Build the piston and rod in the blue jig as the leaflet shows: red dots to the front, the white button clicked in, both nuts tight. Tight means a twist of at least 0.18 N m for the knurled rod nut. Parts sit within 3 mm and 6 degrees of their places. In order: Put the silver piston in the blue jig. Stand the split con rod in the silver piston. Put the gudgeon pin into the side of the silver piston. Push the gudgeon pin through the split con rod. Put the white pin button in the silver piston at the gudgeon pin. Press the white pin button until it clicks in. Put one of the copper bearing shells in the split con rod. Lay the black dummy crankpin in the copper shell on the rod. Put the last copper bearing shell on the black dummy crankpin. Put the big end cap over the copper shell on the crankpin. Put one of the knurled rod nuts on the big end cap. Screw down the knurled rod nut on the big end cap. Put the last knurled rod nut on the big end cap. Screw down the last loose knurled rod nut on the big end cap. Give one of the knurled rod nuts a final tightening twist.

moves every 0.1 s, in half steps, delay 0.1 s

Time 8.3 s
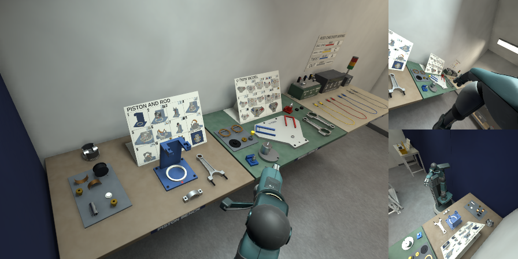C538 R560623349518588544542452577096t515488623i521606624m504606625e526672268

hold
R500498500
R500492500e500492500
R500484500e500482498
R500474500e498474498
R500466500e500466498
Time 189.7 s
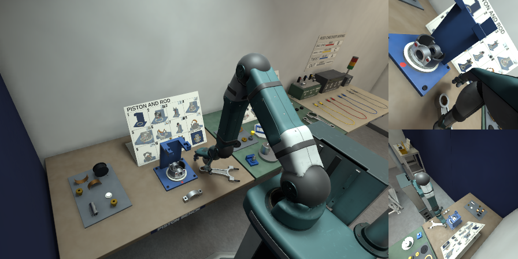C538 R531700440511599509441499581082t515498624i523593626m506595625e550560406

R524490498495526516500t500512500i500490500m500488500
R524490500495530518500t500512500i500488500m500488500
R524492500495530518500t500511500i500489500m500488500
R524494500495530518500t500503500i500500499m500499500
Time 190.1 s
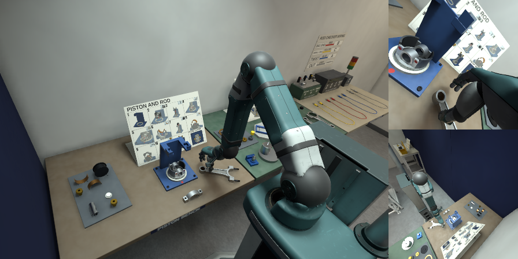C538 R536698440500600504460496591053t515513625i523580626m506582625e553559406

R524494502495530518500t501509499i500498499m500497499
R528494500495530518500t500499500i500499500m500499500
R532492499495530516500t500506499i500494500m500494499
R536492499495532516500t500499500i500498500m500498500
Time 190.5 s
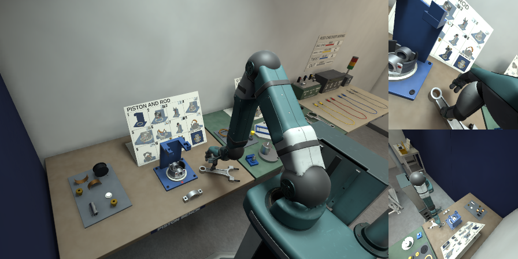C538 R541697440488599501481496598047t515517624i523578625m506578625e558558407

R542492497495532516500t500506500i500498500m500498500
R546496496495530514500t500498501i500501501m500500501
R546498496495530512500t500498500
R536510497497522510500
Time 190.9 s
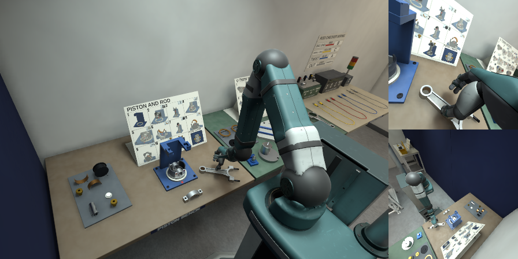C538 R549696439478597501504499600045t515518625i524577626m506577626e564557409

R520530500500512504500
R508536501t500499500
R504520500
hold
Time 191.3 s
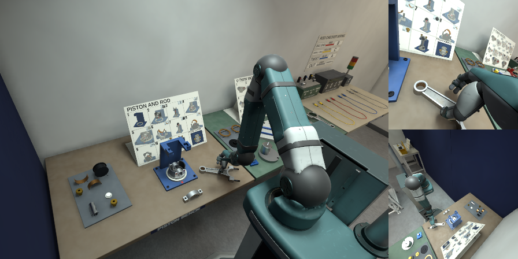C538 R552701439476597502509500600046t515516624i524577626m506577626e565563413

hold
hold
R500518502
R500536500
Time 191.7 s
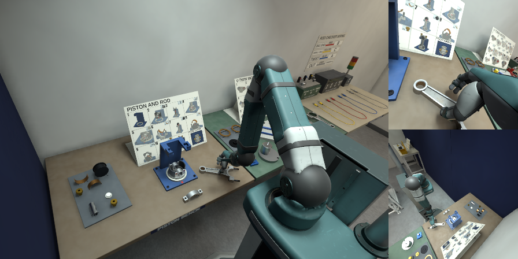C538 R552702439476597502509500600046t515516624i524577626m506577626e565564413

R500538500
R500528500
R500514500
hold
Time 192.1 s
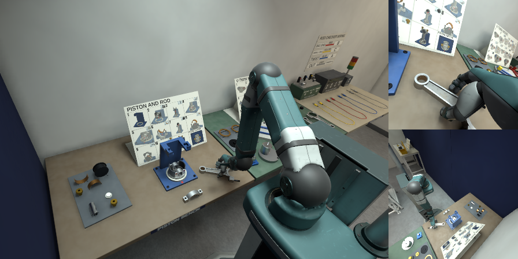C538 R552708439476597503509500600046t515516624i524577626m506577625e564570416

hold
Rt500505500i500493499m500495500
hold
Rt500505500i500494500m500495500
Rt500504500i500496500m500495500
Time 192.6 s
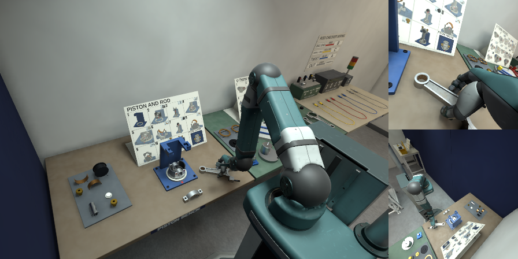C538 R552708439476597503509500600037t515520624i523571625m506573625e564570416

Rt500504500i500496500m500495500
Rt500504500i500495500m500495500
Rt500504500i500495500m500495500
Rt500504500i500501500m500499500
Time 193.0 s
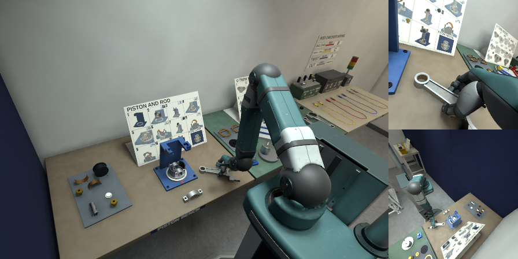C538 R552708439476597503509500600028t515524624i524567626m506568626e564570416

Rt501511497i499495498m500495498
Rt502522493i499489496m500490495
Rt503531488i498483494m499484493
Rt503529489i498484495
Rt503530489i498484495
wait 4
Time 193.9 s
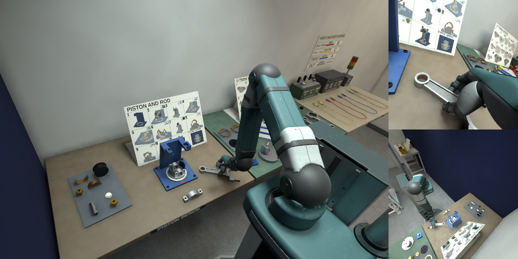C538 R552709439476597502509500600024t515527624i524566625m506567625e564571416

hold
R500498500
R500484500
R500468500
R500454500
R500452500
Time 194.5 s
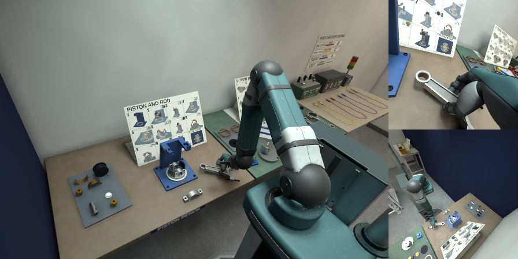C538 R552703439476597503509500600024t515527624i524565625m506567625e564565414

R502464500
hold
hold
hold
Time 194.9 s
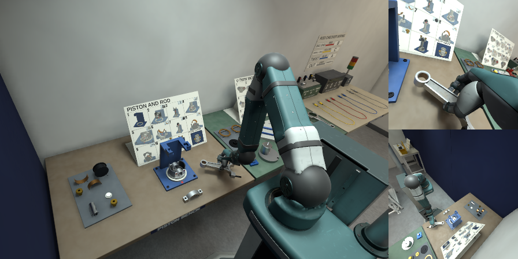C538 R552699439476597502509500600024t515527624i524565625m506566625e565561411

hold
R487496491504492496500
R473496482510482495500
R462494473517476493500
R454494470521472494500
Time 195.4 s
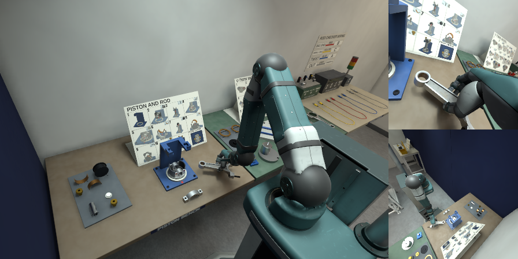C538 R548699437478597505501495600024t515527624i524565625m506566625e561562411

R452494468523470492500
R452494468523470492500
R453494466521470492500
R453494466521470492500
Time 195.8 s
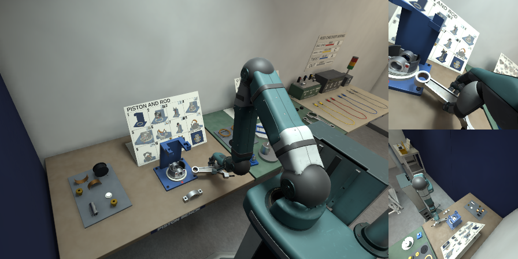C538 R539698431481597517478479595024t516527624i524565625m506566625e551567411

R453494466523470494500
R455492466523470494500
R457492466523470492500
R457490466525470492500
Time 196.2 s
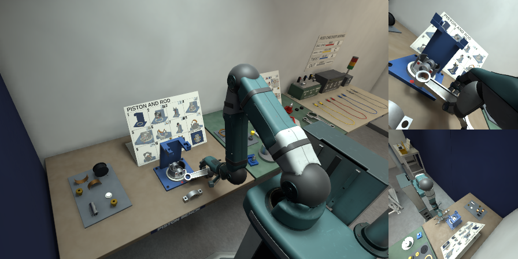C538 R529696424482594528457467584024t516527624i524565625m506566625e541572408

R457490466525472494500
R459490467525472492500
R461490467525472492500
R461488467525472492500
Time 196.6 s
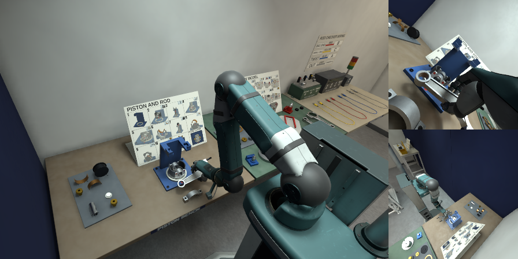C538 R521694418480589541439456566024t516527624i524565625m506566625e532577405

R461488465525474492500t501531488m500486494
R461486467525474492500
R463486467527474492500
R463486467527474492500
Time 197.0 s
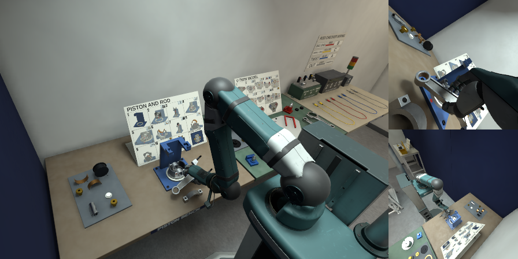C538 R512692412476582553425450544024t516527624i524565625m507566625e524581399

R463486467527476492500
R464484469529476490500
R464482469529476490500
R462482469529478492500
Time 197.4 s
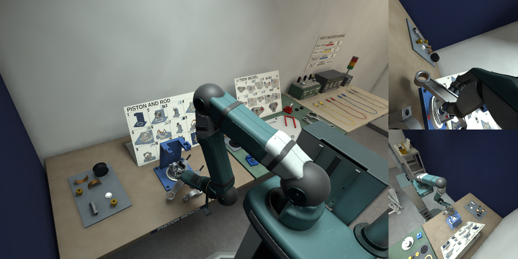C538 R504689406471571564416449519024t516527624i524565625m507566625e517583392

R462484469531478492500
R462482469531478492500
R462482471531480492500
R460480471531480492500
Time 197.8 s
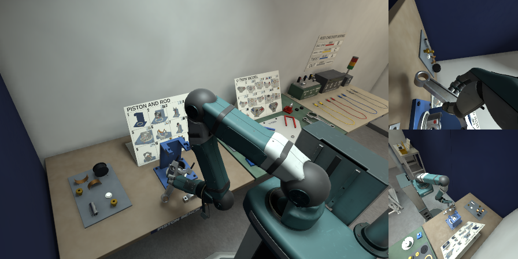C538 R496685400464558573412453494024t516527624i524565625m507566625e511583385

R460480473531480492500
R458480473533482493500
R456480472533482493500
R454480474533482493500
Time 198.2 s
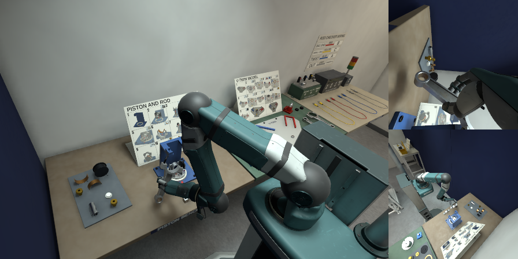C538 R487680395456543579412462471024t516527624i524565625m507566625e507582377

R452480476535484493500
R448480476535484493500
R446480476535486493500
R442480477535486495500
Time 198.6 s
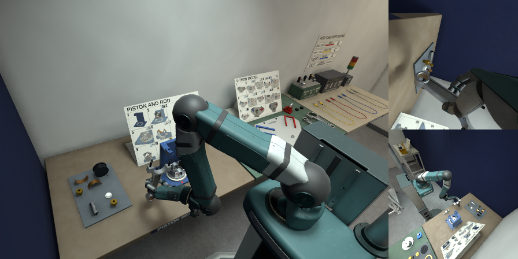C538 R476676390448525582415477453024t516527624i524565625m507566625e505580370

R439480479535488495500
R437480481535488495500
R443482481531490494500
R451484484526492496500
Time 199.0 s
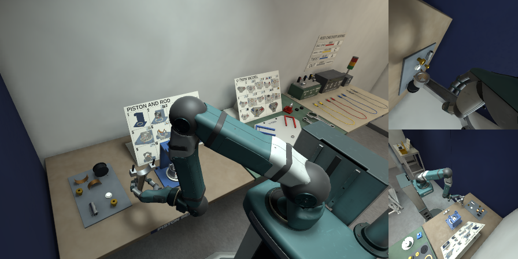C538 R463671386442506581419493442024t516527624i524565625m507566625e504578364

R471488490
R490494495504498500500
hold
hold
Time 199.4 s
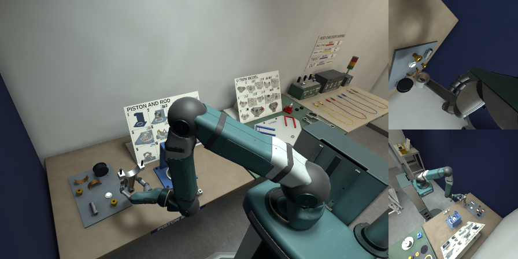C538 R458669384440499580420500440024t516527624i524565625m507566625e503577362

hold
hold
B497500500
B488500500
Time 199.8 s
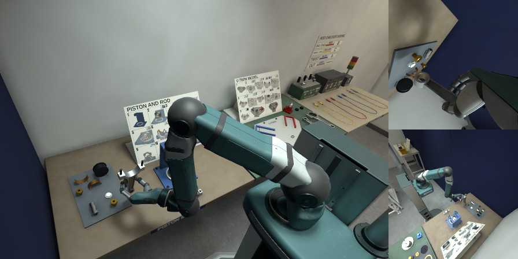C538 R458669384440499580420500440024t516527624i524565625m507566625e504577363

B474500500
B461500500
B451500500
Rt500531487m499487495 B443500500
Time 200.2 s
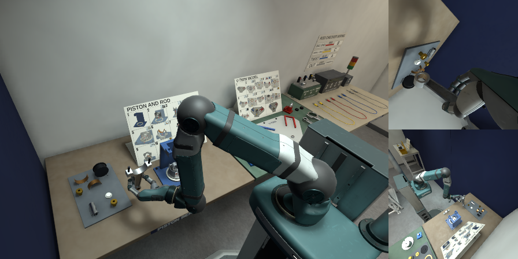C538 R468669391440499580420500440024t516527624i524565625m507566625e516577370

B438500500
B436500499
B436500499
B441500500
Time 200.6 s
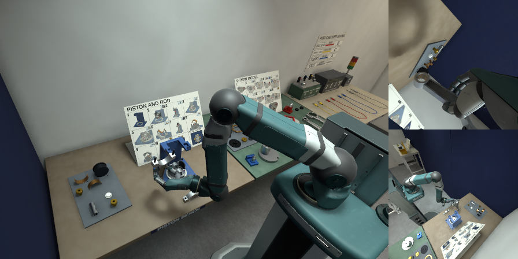C538 R491669405440499580420499440024t516527624i524565625m507566625e539577385

B449500500
B458500500
B469500500
B484500500
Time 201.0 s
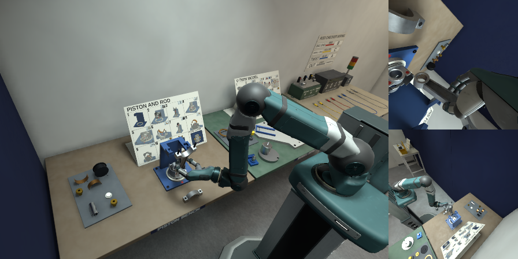C538 R508669415440499580420499440024t516527624i524565625m507566625e555577394

hold
hold
hold
hold
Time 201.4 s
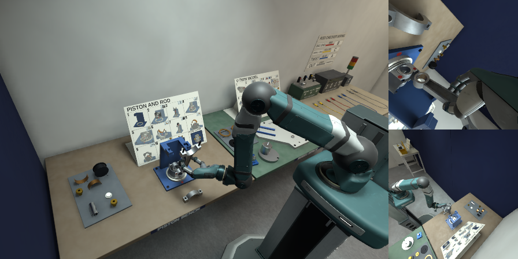C538 R510669416440499580420500440024t515527624i524565625m507567625e555577395

hold
hold
hold
hold
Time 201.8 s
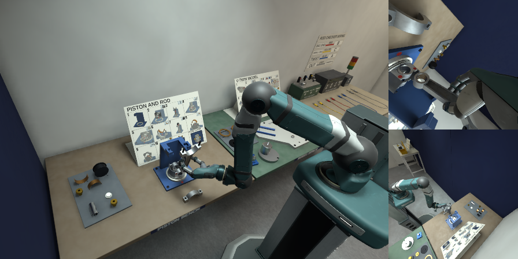C538 R510669417440499580420500440024t515527624i524565625m507567625e555577395

R496494494494498494500
R493492491491498489500
R485494507493502491500
R478498526494504494500t502530488m499485494
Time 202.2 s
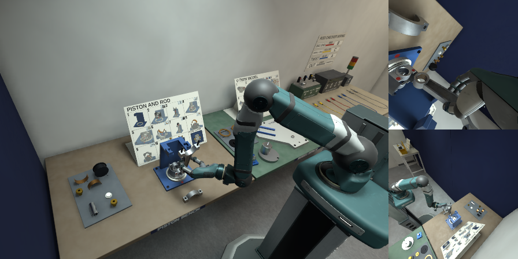C538 R509669416439505579421501439024t515527624i524565625m507567625e557573394

R475498536498506498500
R479500530500506500500
R491500517
hold
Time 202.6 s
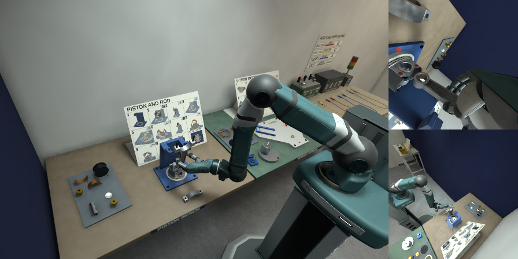C538 R504669422442507581418501442024t515527624i524566625m507567625e558572397

R500498500
hold
hold
R498504506502500504500
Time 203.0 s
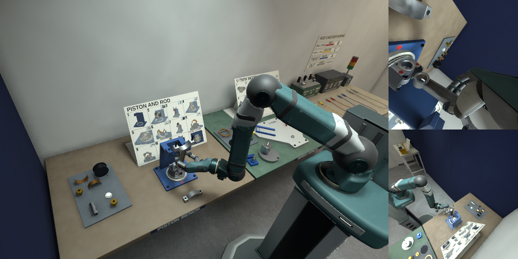C538 R504669423443507582418501442024t515527624i524566625m507567625e558572397

R493508511505502508500
R493512513505502508500
R495514510506502506500
R498516506
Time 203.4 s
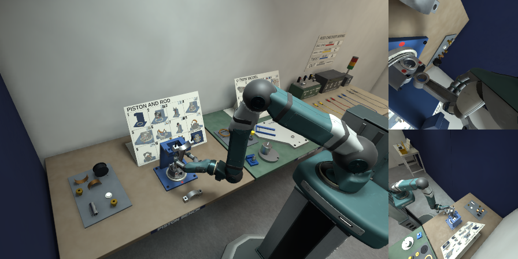C538 R503672425443501582418499443024t515527624i524566625m507567625e556578398

R498516504498500502500
R496514506494500498500
R495512508492502495500
R495508510491502493500
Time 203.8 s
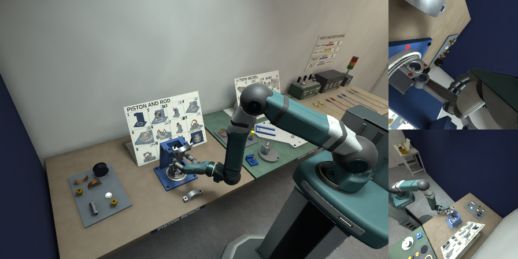C538 R502675426444504583417498444024t515527624i524566625m507567625e556581399

R495506508489502493500
R493500507489502493500
R495498508491502493500
R495498508491502493500
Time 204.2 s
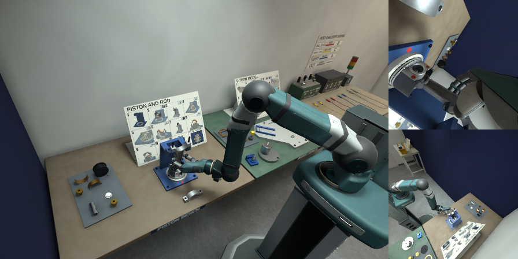C538 R501677428446514583416498445024t515527624i524566625m507567625e557577400

R495502508491502493500
R496510506492502495500
R498514504494502498500
R500516502
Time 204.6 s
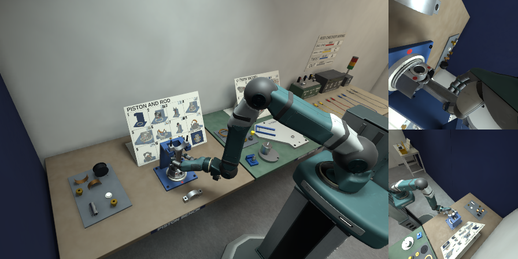C538 R500679430447520583415498447024t515527624i524565625m507567625e558576400

R500514500
R500508500498500500500
Rt503530488
hold
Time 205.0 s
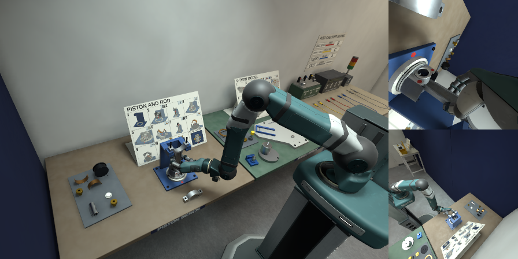C538 R500681430448521582415498447025t515527624i524566625m507567625e557578400

hold
Rt502516496i499492498m499492498
Rt499500500i500499500m500499500
Rt500498500i500502500m500502500
Rt500497500i500504500m500504500
Rt500490500i500511500m500510500
Rt500490500i500511500m500510500
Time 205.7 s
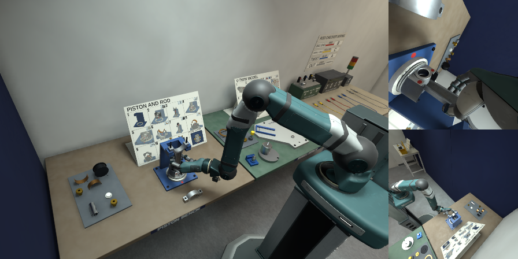C538 R500681430448521582415498447035t515522624i524571625m507572626e557578400

Rt500494500i500506500m500505500
hold
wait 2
R504498494
R513496483500498500500
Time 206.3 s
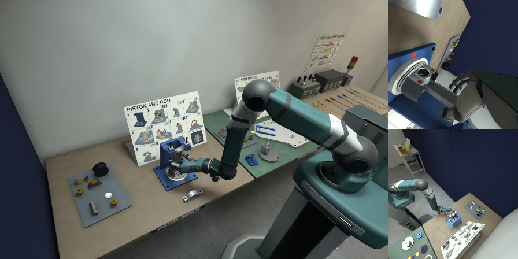C538 R500681430448521582415498447047t515516624i524577625m507577626e557578400

R521492470500496500500
R527490458498494500500
R523490464498494500500
R511496483
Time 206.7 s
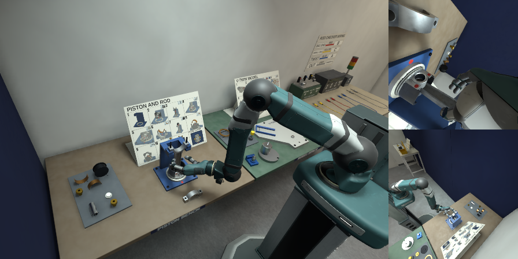C538 R504679423445522580417497444047t515516624i524577625m507577626e557575397

hold
R500500500
hold
Ri499501500m500499499
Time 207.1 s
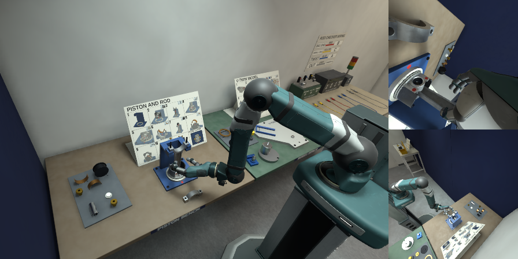C538 R505679422444522580418497443047t515516624i524577625m507577626e557575397

Rt500494501i498508501m499490495
Rt500484501i495516501m498475480
Rt501479500i495523499m499469461
Rt501480498i494519497m501481462
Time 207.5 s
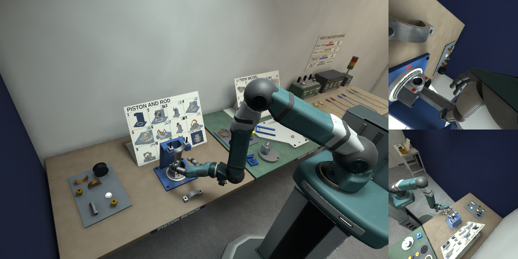C538 R505679422444522580418497443054t515505625i521590627m505557611e557575397

Rt500487498m501492475
Ri497504499m501499489
Rm500499494
Rt500499500
